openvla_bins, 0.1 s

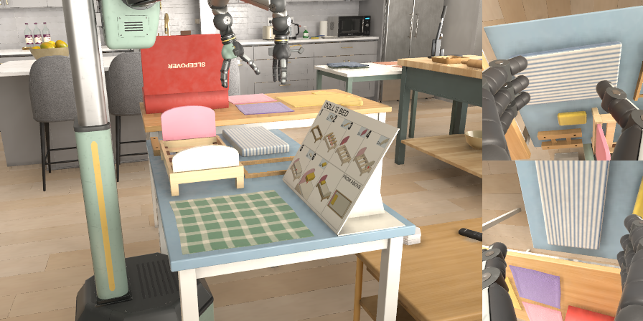R -2 -344 1863, 30 88 36, -91 37 -16, 126, tips 0 -75 145, 23 74 147, 0 74 147, -23 74 147. L 172 -345 1913, 3 95 30, 5 30 -95, 77, tips 0 48 145, 23 -46 147, 0 -46 147, -23 -46 146. Base. Camera 534, -3 -95 -31

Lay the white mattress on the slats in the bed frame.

128 135 131 128 128 128 255 128 128 128 128 128 128 128 128 128 128 128 128 128 135 131 128 128 128 158 128 128 128 128 128 128 128 128 128 128 128 128 128 128 128
